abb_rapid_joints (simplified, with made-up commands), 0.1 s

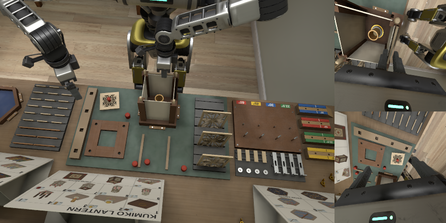R joints 114 59 -104 110 -76 93 110, 407 -263 1083, 0 0 -100, -87 -50 0, 110. L joints 124 20 -115 125 -67 64 2, 295 46 1035, -1 0 -100, -100 0 1, 16. Torso joints 456. Base. Camera 822 78 1746, -45 -1 -89, -8 100 3
T_ROB_R: MoveAbsJ [114.4,59.4,-104.2,110.1,-76.1,92.6,109.6], v10, fine, tool0;
T_ROB_R: g_MoveTo 110.0;
T_ROB_L: MoveAbsJ [124.5,20.1,-114.7,125.0,-67.2,63.8,2.2], v10, fine, tool0;
T_ROB_L: g_MoveTo 15.9;
Set_torso [455.5];
Set_base [0.0,0.0,0.0];

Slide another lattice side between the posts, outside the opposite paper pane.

T_ROB_R: MoveAbsJ [114.5,59.3,-104.2,110.2,-76.1,92.6,109.6], v10, fine, tool0;
T_ROB_L: MoveAbsJ [125.7,21.5,-113.3,124.7,-65.1,65.8,0.6], v60, fine, tool0;
Set_base [-0.2,0.0,0.0];
